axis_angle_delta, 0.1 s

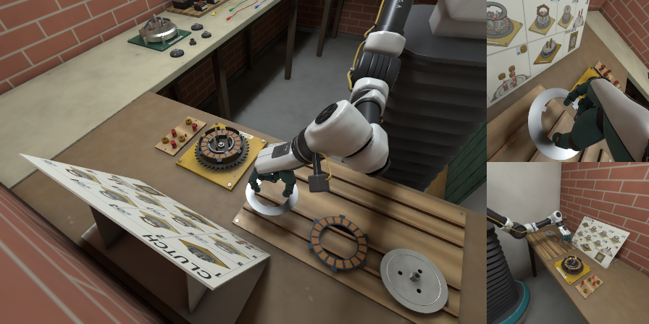R 552 -381 78, 0 0 -100, 5 -100 0, 28, tips 16 14 126, 21 78 126, 6 35 76, -9 33 67, -20 32 66. Base. Camera 868 -308 558, -59 -26 -76, -33 94 -6

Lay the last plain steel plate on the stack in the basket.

position: -2.8 -3.7 3.2; rotation: 0.01 0.01 1.00 7.5; gripper: 5.9; thumb: -0.2 -2.1 -0.2; index: 0.1 1.9 -0.1; ring: 0.0 0.0 0.1; little: 0.1 0.0 -0.1
base: 0.0 0.0 0.0
